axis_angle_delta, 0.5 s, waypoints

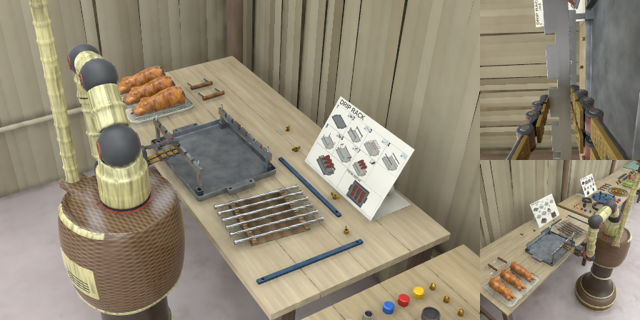R 434 215 126, 95 -32 1, 1 -1 -100, 29. Base. Camera -868 -1259 1462, 61 53 -58, 66 -75 0

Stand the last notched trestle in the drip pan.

position: -0.1 0.1 -1.0; rotation: 0.15 -0.98 0.10 0.3; gripper: 1.9
base: 0.0 0.0 0.0
